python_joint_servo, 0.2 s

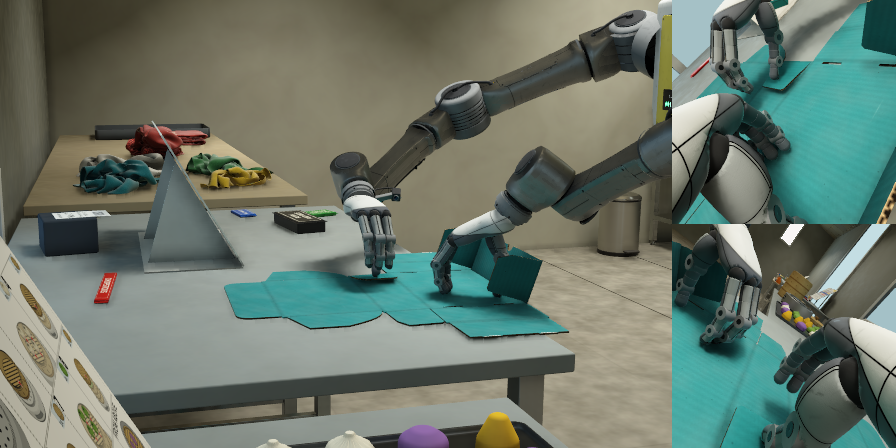R joints 62 34 -88 49 -12 50 72, 714 -55 821, 4 42 -91, 9 90 42, 42, tips 14 21 134, 25 79 135, 6 79 135, -11 80 131. L joints 63 47 -96 112 21 -44 78, 584 53 798, -1 -6 -100, -83 55 -3, 70, tips 11 -7 134, 25 -93 136, 6 -92 135, -11 -94 131. Torso joints 723. Base. Camera 1225 1448 1182, -27 -95 -18, -96 27 0
right.servo_j([1.078, 0.598, -1.534, 0.848, -0.214, 0.865, 1.249])
right.gripper.move(0.042)
right.move_thumb(0.014, 0.021, 0.134)
right.move_index(0.025, 0.079, 0.135)
right.move_middle(0.006, 0.079, 0.135)
right.move_ring(-0.011, 0.080, 0.131)
left.servo_j([1.099, 0.825, -1.674, 1.950, 0.362, -0.763, 1.356])
left.gripper.move(0.070)
left.move_thumb(0.011, -0.007, 0.134)
left.move_index(0.025, -0.093, 0.136)
left.move_middle(0.006, -0.092, 0.135)
left.move_ring(-0.011, -0.094, 0.131)
torso.move(0.723)
base.move(0.000, 0.000, 0.000)

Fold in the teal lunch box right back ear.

right.servo_j([1.099, 0.670, -1.543, 0.977, -0.251, 0.733, 1.343])
right.gripper.move(0.049)
right.move_thumb(0.013, 0.015, 0.134)
right.move_index(0.025, 0.081, 0.135)
right.move_middle(0.006, 0.081, 0.135)
right.move_ring(-0.011, 0.081, 0.131)
left.servo_j([1.062, 0.820, -1.665, 1.930, 0.312, -0.746, 1.366])
left.gripper.move(0.067)
left.move_thumb(0.011, -0.010, 0.133)
left.move_index(0.024, -0.092, 0.136)
left.move_middle(0.006, -0.093, 0.135)
torso.move(0.722)
